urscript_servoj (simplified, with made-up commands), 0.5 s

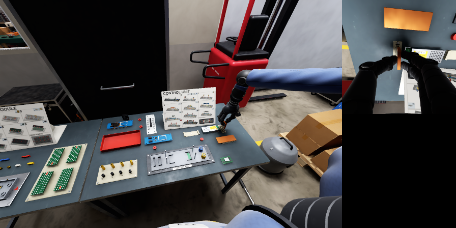R joints 101 66 -119 100 -69 2 33, 692 -549 86, 0 4 -100, 0 100 4, 4, tips 0 -13 176, 15 12 178, -15 13 178. Torso joints 809. Base. Head -12 43. Camera 137 -26 780, 71 -14 -68, -20 -98 -1
servoj([1.7586, 1.1529, -2.0825, 1.7417, -1.2006, 0.0403, 0.5717])
rq_move(249)
set_thumb([0.000, -0.013, 0.176])
set_index([0.015, 0.012, 0.178])
set_middle([-0.015, 0.013, 0.178])
set_torso([0.809])
set_base([0.000, 0.000, 0.0000])
set_head([-0.2015, 0.7494])

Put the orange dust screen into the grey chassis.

servoj([1.7921, 1.0935, -2.0466, 1.9616, -1.2504, 0.0067, 0.8439])
rq_move(255)
set_thumb([0.000, -0.006, 0.173])
set_index([0.015, 0.006, 0.176])
set_middle([-0.015, 0.008, 0.176])
set_base([0.000, 0.000, -0.0002])
set_head([-0.2035, 0.7497])
